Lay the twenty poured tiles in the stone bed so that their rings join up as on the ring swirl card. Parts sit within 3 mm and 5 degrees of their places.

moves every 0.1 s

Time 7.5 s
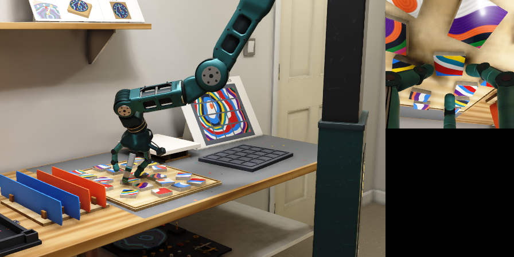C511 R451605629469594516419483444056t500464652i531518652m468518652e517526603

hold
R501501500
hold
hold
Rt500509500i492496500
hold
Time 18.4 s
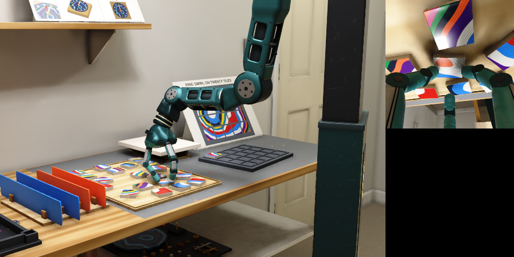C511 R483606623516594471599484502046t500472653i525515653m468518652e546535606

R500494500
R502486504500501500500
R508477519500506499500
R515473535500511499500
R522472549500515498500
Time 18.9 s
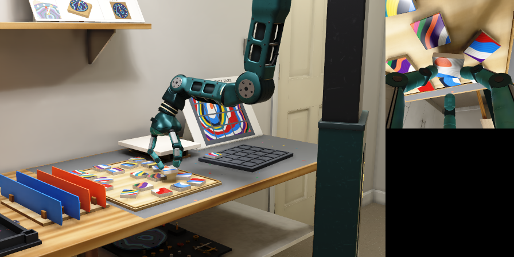C511 R487596632514594469598483492046t500470654i523514653m468518652e547536606

R528475556499518497500
R532484560498521497500
R535494560498523497500
R539502559497523497500
R541504559498523498500
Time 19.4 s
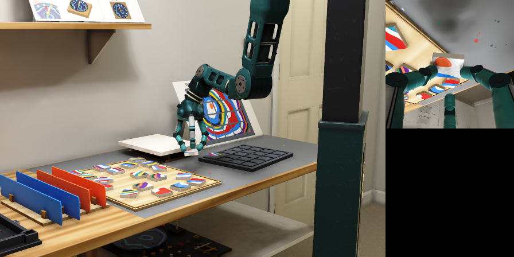C511 R504591663504592461587478456046t500470654i523513653m468518652e547534617

R542502558499523499500
R543499557501524500500
R545498555503524500500
R546500553504524500500
R546508549504524500500
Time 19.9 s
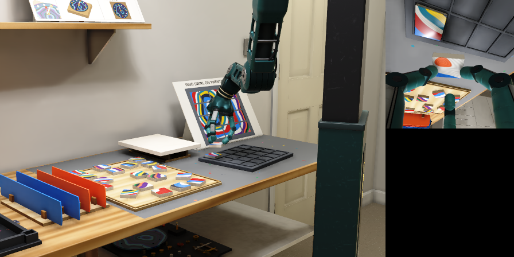C511 R527591692487593465561480423046t500470654i523513653m468518652e552530632

R543517543504523500500
R533520532503518499500
R521517520503512499500
R510510510502507499500
hold
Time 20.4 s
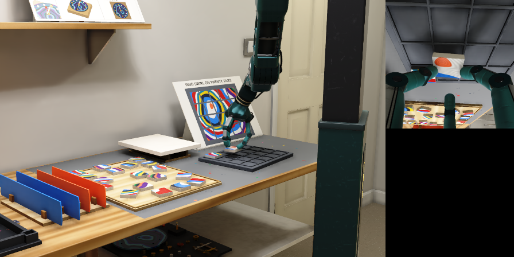C511 R539599704479594472540482410046t500470654i523513653m468518652e558526640

hold
hold
hold
R502505499502498503500
R503509498503496506500
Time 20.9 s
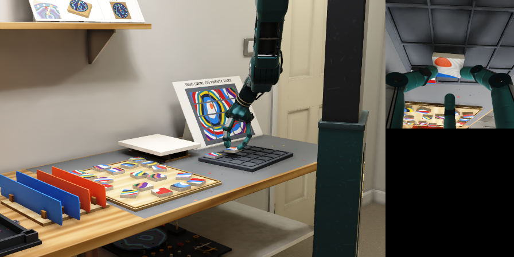C511 R539599704478594474541484410046t500470654i523513653m468518652e558526640

R502511498
R501510500
R500508500
R500505500
hold
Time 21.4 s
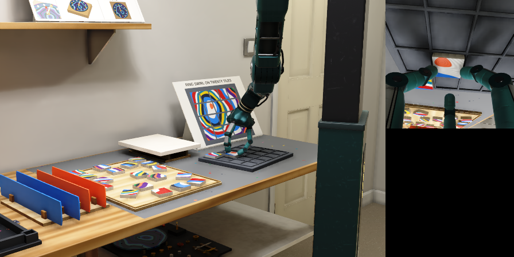C511 R540604704475593474544487411046t500470654i523513653m468518652e559525641

R500501500
hold
R500500500
Rt500502499i501500500
Rt500501500
Rt500499500
Rt500498500i501501500m499501500
R500498500t500497500i502501500m498501500
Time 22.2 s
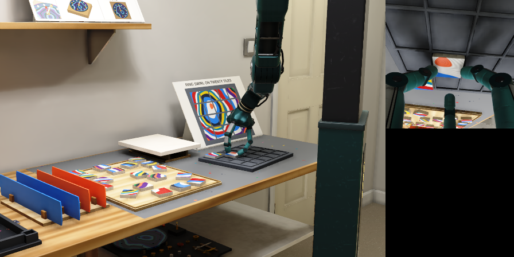C511 R540604704475593474544487411047t500469654i524514653m468518652e559525641

R500493500t500497500i503502500m497502500
R497487498499498500500t500493499i507504500m494503500
R483480488496490501500t500495499m496502500
R467475475492481501500t500497499m499501500
R456475463490474500500m502499500
